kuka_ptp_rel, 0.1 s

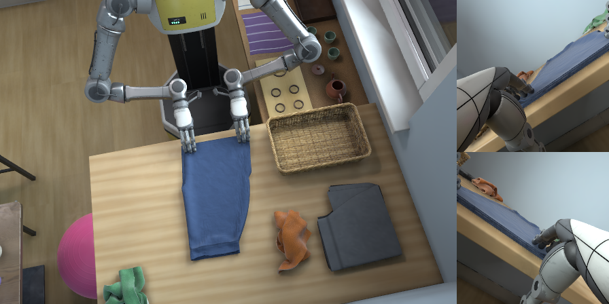R joints 25 36 -81 113 -43 -83 97, 514 -83 -15, 57 0 -82, 82 0 57, 104, tips 9 -11 133, 25 112 135, 7 113 136, -11 113 132. L joints 28 43 -86 117 -42 -82 103, 513 125 -13, 56 0 -83, -83 0 -56, 104, tips 9 10 133, 25 -110 136, 7 -112 135, -11 -113 132. Torso joints 713. Base. Camera 1225 4 1534, -38 4 -92, 18 98 -4

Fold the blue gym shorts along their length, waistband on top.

R: PTP_REL {A1 -0.10, A2 0.02, A3 -0.02, A4 -0.07, A5 -0.11, A6 0.07, A7 0.08}
L: PTP_REL {A1 -0.10, A2 -0.02, A3 -0.02, A4 -0.01, A5 -0.11, A6 -0.02, A7 0.01}
L: GRIP(103.5)
